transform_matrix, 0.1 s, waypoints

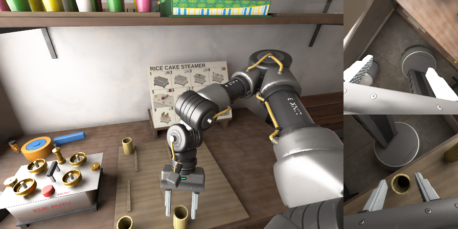R 301 -201 89, -34 29 -90, 65 76 0, 58. L 361 396 281, 0 0 -100, 10 -99 0, 110. Base. Head -34 32. Camera 124 -50 541, 70 -48 -52, -56 -83 0
right matrix: -0.684 0.647 -0.337 0.301 0.580 0.763 0.286 -0.201 0.442 0.000 -0.897 0.089; gripper: 0.058
left matrix: 0.995 0.105 -0.003 0.361 0.105 -0.995 0.000 0.396 -0.003 -0.001 -1.000 0.281; gripper: 0.110
base: 0.000 0.000 0.000
head: -0.600 0.553

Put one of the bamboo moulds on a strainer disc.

right matrix: -0.687 0.648 -0.330 0.300 0.583 0.762 0.283 -0.202 0.435 0.002 -0.901 0.070
left matrix: 0.996 0.095 -0.001 0.361 0.095 -0.996 0.002 0.396 -0.001 -0.002 -1.000 0.281
head: -0.591 0.556
